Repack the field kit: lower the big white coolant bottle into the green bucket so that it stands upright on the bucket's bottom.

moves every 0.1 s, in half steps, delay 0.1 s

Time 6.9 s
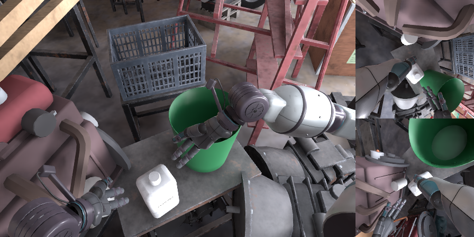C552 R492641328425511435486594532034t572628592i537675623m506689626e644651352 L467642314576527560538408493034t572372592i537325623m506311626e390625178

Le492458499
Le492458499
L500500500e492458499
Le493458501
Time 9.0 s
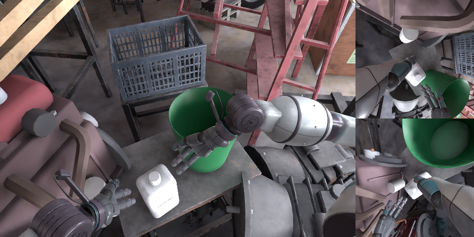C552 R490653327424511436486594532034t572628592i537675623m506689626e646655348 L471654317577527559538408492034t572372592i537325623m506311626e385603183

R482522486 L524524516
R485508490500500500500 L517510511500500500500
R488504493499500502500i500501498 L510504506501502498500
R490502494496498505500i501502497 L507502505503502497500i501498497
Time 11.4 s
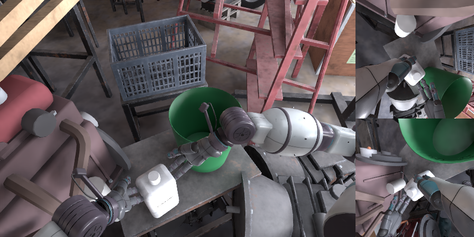C552 R485659325423507437484594530040t572628592i538681614m505695618e642662345 L475660322579522558534406490040t572372592i538318614m506304618e385609190

R473416493i502490512 L514418519i501511512m502521522
R473402491i502489513m506479522 L512402518m503522524
R473388493492492520500i502488514m506478523 L512388520512510485500i500511512m503523524
R475382497491496518500i499501499m506476525 L507384520511512487500i499498498m504527529
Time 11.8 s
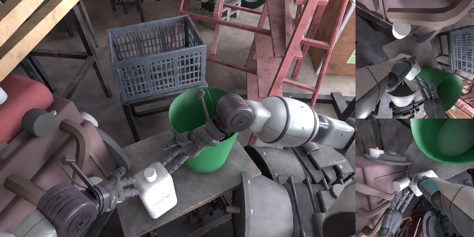C552 R482645327423506436483594529037t572628592i539674623m505697616e636659351 L473646324579521557533406490037t572372592i539327623m505302614e385602190

R483388504493500512500i498505495m498504497 L495390513506510490500i499495495m499495496e498466499
R490386504497502507500i498505494m496511490 L491386507505510493500i499495495m498489490e498458499
R496384500498504506500i499503497m496512489 L495384502503508497500m498487487
R500384500499506504500m498507492 L501384503503508499500i500499499
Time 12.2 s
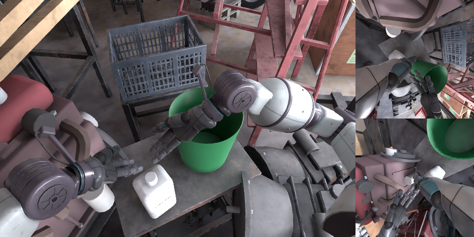C552 R478621327423498436477594526031t572628592i538676621m508682633e625655359 L474622327584515553527405484031t572372592i538324620m507317633e384594192

R507384505499506502500 L508384507503510499500
R515390512499506502500 L513388516501510498500e502456538
R523394524499508502500i500500499 L522394526501510498500e503452551
R534398533499508502500 L535398537500508500500
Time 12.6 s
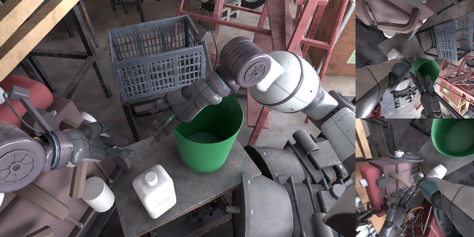C552 R480597328420497440477594527035t572628592i538678620m506689626e617645368 L475599329586514548526405482035t572372592i538323620m506311626e384586197

R548414547500506500500i500500499 L548412552500508500500
R560428560500506500500 L561424563502508501500
R568450572499506502500e560472490 L569450575501508498500e524462607
R574466579499506502500e571486479 L573468581501506498500
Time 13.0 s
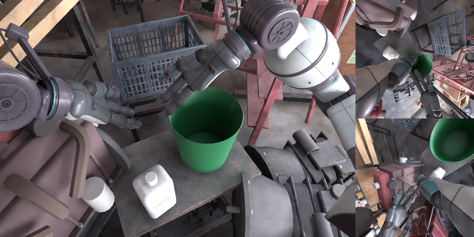C552 R488579337417498445479594528035t572628592i538677619m506689626e621633372 L484580338589515543525405480035t572372592i538323620m506311626e386576214

R577486582e577494468 L574486583
R576496584500502500500e577498464 L576494584502502501500
R574508583500502500500e569506461 L576506586
R574516583e560510462 L574516585
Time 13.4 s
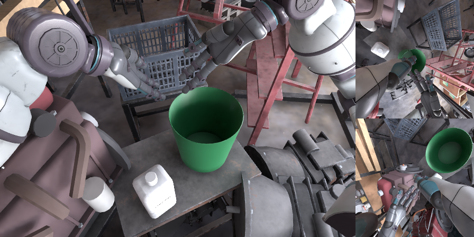C552 R504575354415497447479594528035t572628592i538677619m506689626e636631367 L499575355591514539524405479035t572372592i538323620m506311626e393570237

R572518585e550514466 L572520585
R568518583e537514472 L568516583
R557514572e523512479 L558514575
R547512560e515508484 L547512562
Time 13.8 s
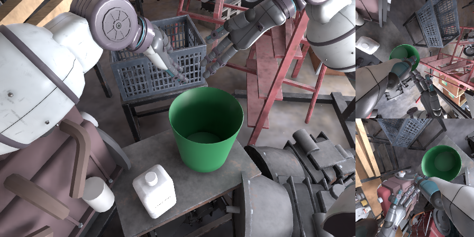C552 R519578372415497448479594528035t572628592i538677619m506689626e647633360 L514579373591514539524405479035t572372592i538323620m506311626e403568257

R531508540 L531508542
R518504524 L516506524
R506502511 L504504510
hold
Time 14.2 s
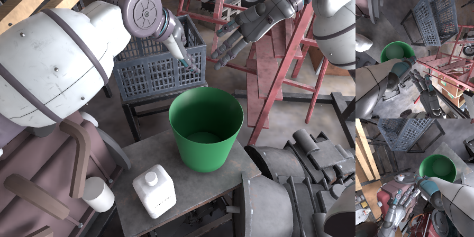C552 R526580381415497448479594528035t572628592i538677619m506689626e649635357 L522581383591514539524405479035t572372592i538323620m506311626e409567267

L500500500
hold
R498502499 L499500497
R492506493 L492506493
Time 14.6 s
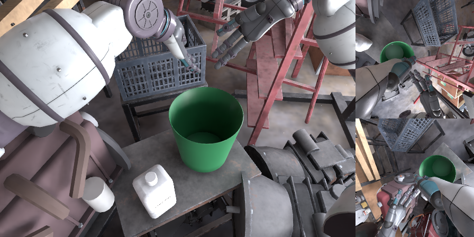C552 R526580382415497448479594528035t572628592i538677619m506689626e650634357 L522581383591514540524405479035t572372592i538323620m506311626e410567267

R483514483 L481514484
R468524468501502498500 L463526468499500502500
R457534457501502496500 L448534453499498504500
R447542449503502493500i500500501e493510501 L436542440496496505500
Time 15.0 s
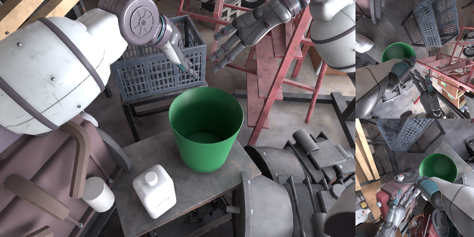C552 R524582380415497448479594528035t572628592i538677619m506689626e649636357 L519583381591514540524405479035t572372592i538323620m506311626e406569263

R449548445504502489500e491504505 L429546435494496509500
R451548444505502487500e490494509 L427548434495494513500
R458548449506502485500e492488510 L427548434494492515500
R465546454504500489500 L428548433496492511500
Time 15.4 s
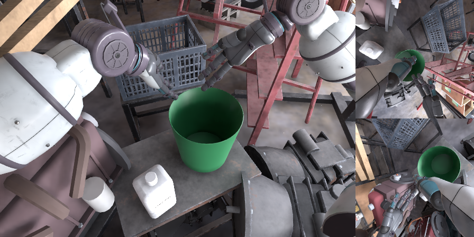C552 R513592368414504450486594532035t572628592i538677620m506689626e648637358 L504593367588521543530406483035t572372592i538323620m506311626e397572248

R471546458503498493500 L426548432495494507500e464516412
R476548463501496496500 L425550434497496503500e465524409
R477548465501494498500 L425546435499496502500
R474550464500492500500 L430550433499494502500
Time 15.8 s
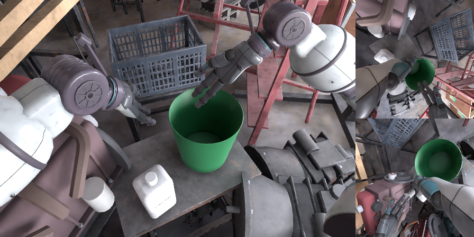C552 R506602359415511449491594534035t572628592i538677620m506689626e646638358 L489603353584526547536408487035t572372592i538323620m506311626e390574230

R469554460500492500500 L433554430499492502500
R461560452500490500500 L440562429500492500500e484530399
R453566445501490498500 L446566429498490499500
R450570441501488498500 L455572430498490499500
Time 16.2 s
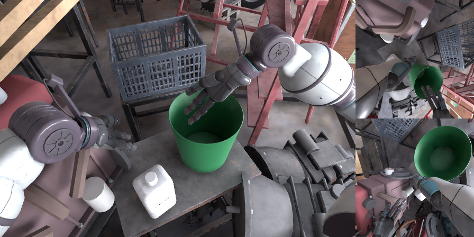C552 R500614350418510444489594533035t572628592i538677620m506689626e643645356 L475614339581527552537408489035t572372592i538323620m506311626e385582208

R454574443500488500500 L461576431500488500500
R462578444500490500500e473554481 L469580432500490500500
R472580446500492500500e483550474 L478580435499492502500
R487572452e499538470 L489572446497494501500
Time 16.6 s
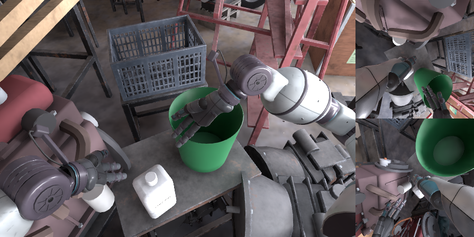C552 R491629338423511437486594532035t572628592i538677620m506689626e636655354 L466630325577526558538408492035t572372592i538323620m506311626e384589188

R498560462501498498500 L498562461
R505544476 L503544475
R506530485 L506530485500500500500
R504514495500500500500
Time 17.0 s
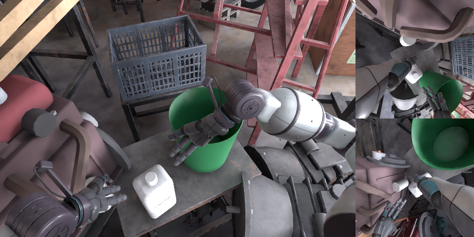C552 R490642329425511435486594532035t572628592i538677620m506689626e637661349 L465643316576527560538408494035t572372592i538323620m506311626e386594179

L501506498
R500498500
hold
R500502500 L500502500
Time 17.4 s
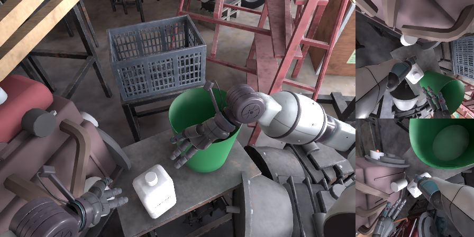C552 R490643329425511435486594532035t572628592i538677620m506689626e638661347 L466645315575527560538408493035t572372592i538323620m506311626e386595178

R498512499 L502510501
R496526499 L506524502
R493544497 L508546507e498514516
R491560494 L511562511e497520523
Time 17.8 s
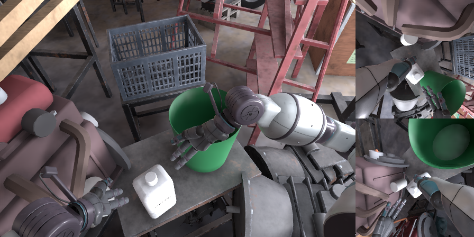C552 R490646328425511435486594532035t572628592i538677620m506689626e639662346 L466647315576527560538408493035t572372592i538323620m506311626e386596179

R487566490 L516566513e498526532
R483562489 L522560515
R479542487 L522542515
R480522486 L522522515
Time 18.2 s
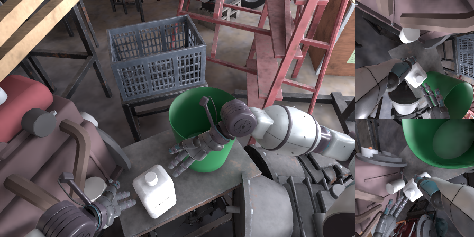C552 R487658327425511435486594532035t572628592i538677620m506689626e639668342 L469659318576527560538408493035t572372592i538323620m506311626e385601185

R485508490500500500500 L515508510
R490504492497498501500 L512504507501500498500
R492502493496498505500i500501498 L507502505504500495500
R492502493495498507500m500498502 L505502504504502495500
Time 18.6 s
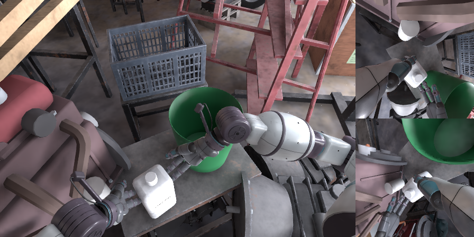C552 R484661325425511435486594532036t572628592i538678619m506691624e636671341 L473662320576527560538408493035t572372592i538323620m506310625e385604189

R490502494494496509500i500499500m500498503 L505502504505502493500
R490502494494496509500i500498503m500498503 L506502507505502493500
R488504493492496510500i500498503m501497504 L508504507506502491500m501504504
R487504490491494512500m502495506 L510504508506504490500i500502503m501505506
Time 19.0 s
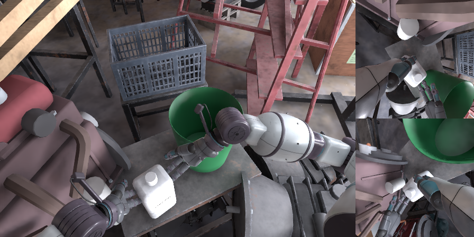C552 R484661324425509434484594531039t572628592i537680616m505694620e636671340 L473663321576525560537407492037t572372592i538321618m506308622e385605189

R487504490490492513500i501495505m502495507 L510504508509506488500m501505506
R485504490488492515500i501495506 L512504509509506488500i500504505m501505506
R481504488487492516500m502493509 L513504510510506487500i500505506m501506507
R480504486486490518500i501493509m503492510 L515502510510506485500m501506508
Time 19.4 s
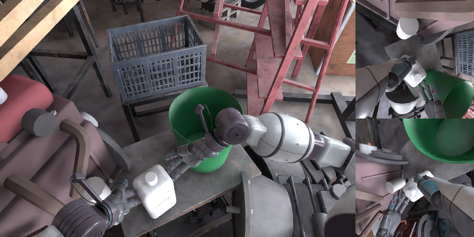C552 R483661324425508434483594531040t572628592i537681615m505695619e636672340 L473663321577524560536407491039t572372592i537320616m506306620e385605189

Ri502494508m503491511 L517504511511506483500m501509512
R478504485486488520500i502493509m503490513 L516504513511508483500i500506508m501510513
Ri502492510m503489514 Li500507509m501510512
Ri502492510m504488515 L519504512i500509510m502510513
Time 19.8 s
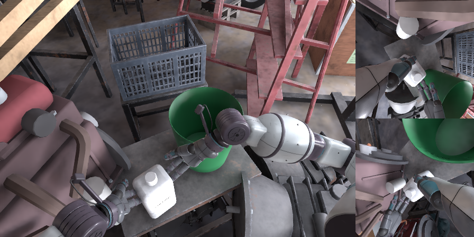C552 R483661324425508435483594531040t572628592i537681615m505695619e636672339 L473663321576523561535407491040t572372592i537319614m506304618e385606189

Ri502492509m504487515 Li501510510m502511513
Ri503492509 Li501510510m502512514
Ri503492509m505487514 Li501509510m502512514
Ri503490510 Lm502514515
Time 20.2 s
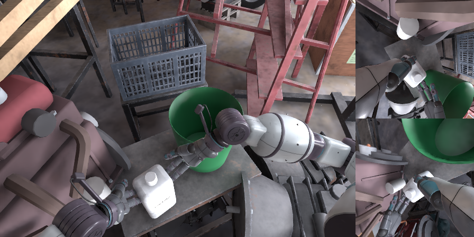C552 R483662325424509435484594531039t572628592i537680616m505694621e636672340 L473663321576524560536407492038t572372592i537321617m506307622e385605189

Ri503490511m505485515 Li501508509m502513514
Ri503489511m505483517 Li501509510m502514514
Ri503489512m505483517 Lm502512512
R478494480i502488512m505484516 L525494512m502514513
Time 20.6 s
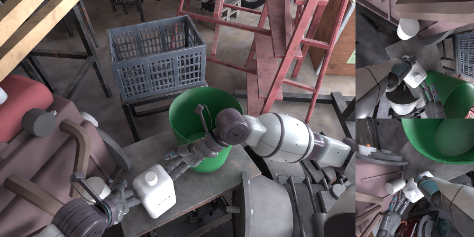C552 R483662325424509435484594531038t572628592i537679617m506693621e636672340 L472664321576524560536407493036t572372592i537322618m506308624e385605189

R476488480m505484516 L525488514m503511510
R475478481m505484517 L522480515e501506498
R478468485i502488512 L522470515i501511512m502513512
R480458486m505483518 L524460516m502516516
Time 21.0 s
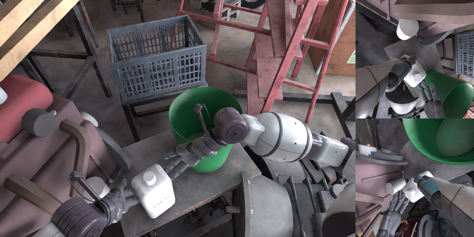C552 R482661326425508435484594530038t572628592i537679617m506693621e635672340 L472662322576523560535407492040t572372592i538319615m506305618e385605189

R482454486i503488513m505481519 L525458514m502519519
R483460484m505480520 L525462514i501514516m502521521
R481468484i503487514m505480521 L525472514i501515516m501519520
Ri503486515m505480521 L526482510i501516517m501519521
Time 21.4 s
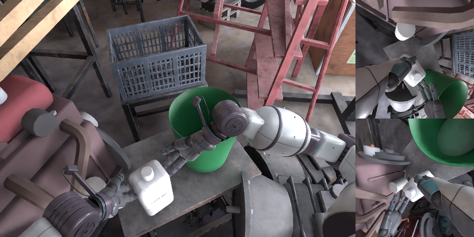C552 R481655327425507434483594529038t572628592i537680616m506694620e633670343 L471656323576523560534406492040t572372592i538319614m507305617e385601189

Ri503485516m506478522 L527488509i500516517m501520522
Ri503484517m505476523 Li500518518m501520522
Rm505475524 Li500518519m501522523
Ri503484516m505474524 Li500519519
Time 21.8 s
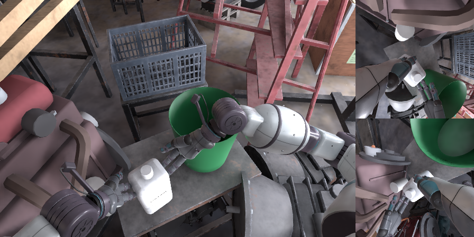C552 R481654328425507434484594529038t572628592i537679617m506693621e632670344 L470655324576523560535407492039t572372592i538319615m507306619e385601189

Ri503485515m505474524 Li500519519m501522523
Rm505474524 L530492510516510483500m501522523
R482482476489488523500m505474524 L532486511i501519518m501521521
R479474477m505473524 L532478513m501523523
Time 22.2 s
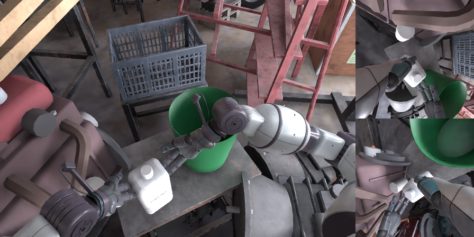C552 R481654328425508435484594529037t572628592i537678619m506692623e632669344 L470655324576524560535407493038t572372592i538321617m506307621e385601189

R476460480488488525500i504485514 L530462516516512481500i501520518e500504504
R475444481m505472524 L530448521i500520518m501524523
R472424483m505472525 L530428523
R472404484487488527500i504485514m505471525 L530410523516514481500
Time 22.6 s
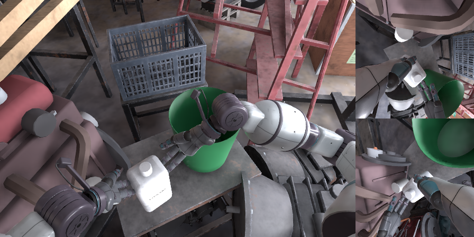C552 R481650329424508435485594529036t572628592i537678619m506692623e630668347 L469651324576524560535407492037t572372592i538322618m506307622e384598190

R472388483487490527500 L530392523517516479500m501525523e500486506
R473378481487490527500 L530380523517518479500m501526524e499482508
R476370480489490528500m505470525 L532374521517520479500m501527524e500484511
R478370478489492528500 L536374519517520479500i500519518e501486513
